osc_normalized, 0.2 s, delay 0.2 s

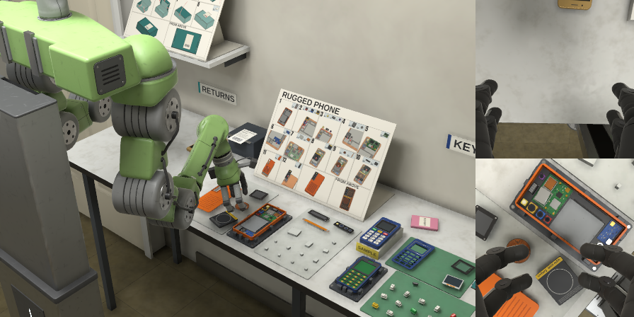R 467 -87 68, 20 -17 -96, -78 -63 -5, 53, tips 18 -34 134, 18 34 134, -18 34 133, -18 -34 133. L 531 357 164, 0 0 -100, 0 -100 0, 126, tips 18 74 147, 18 -74 147, -18 -74 147, -18 74 147. Base. Camera -617 -1088 1077, 63 59 -50, 66 -75 -3

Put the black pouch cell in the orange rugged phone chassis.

[-0.032, 0.063, -0.076, -0.022, 0.009, 0.348, 0.16, 0.000, 0.000, 0.000, 0.000, 0.000, 0.000, 0.000, 0.000, 0.000, 0.000, 0.000, 0.000, 0.000, 0.000, 0.000, 0.000, 0.000, 0.000, -1.00, 0.000, 0.000, 0.000, 0.000, 0.000, 0.000, 0.000, 0.000, 0.000, 0.000, 0.000, 0.000, 0.000, 0.000, 0.000]
